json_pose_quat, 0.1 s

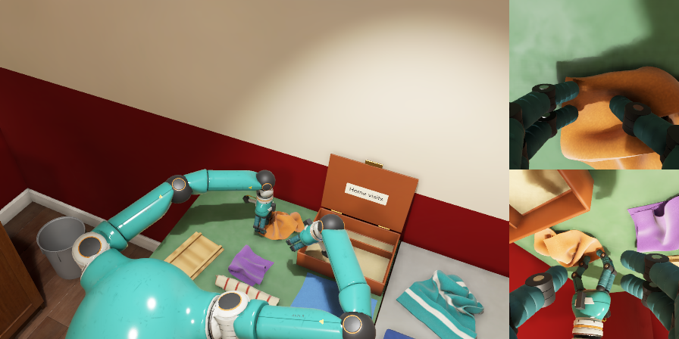R 480 -284 174, 34 46 -82, -88 46 -11, 45, tips 0 -31 145, 12 30 146, -12 31 147. L 598 -103 25, 0 -1 -100, 100 0 0, 26, tips 0 22 146, 12 -21 147, -12 -21 147. Base. Camera -461 -559 1336, 68 32 -66, 43 -90 0
{"right": {"position": [0.480, -0.284, 0.174], "rotation": [0.280, -0.509, 0.807, 0.111], "gripper": 0.045, "thumb": [0.000, -0.031, 0.145], "index": [0.012, 0.030, 0.146], "middle": [-0.012, 0.031, 0.147]}, "left": {"position": [0.598, -0.103, 0.025], "rotation": [0.002, 0.707, 0.708, -0.003], "gripper": 0.026, "thumb": [0.000, 0.022, 0.146], "index": [0.012, -0.021, 0.147], "middle": [-0.012, -0.021, 0.147]}, "base": [0.000, 0.000, 0.000]}

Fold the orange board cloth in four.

{"left": {"position": [0.597, -0.104, 0.022]}}
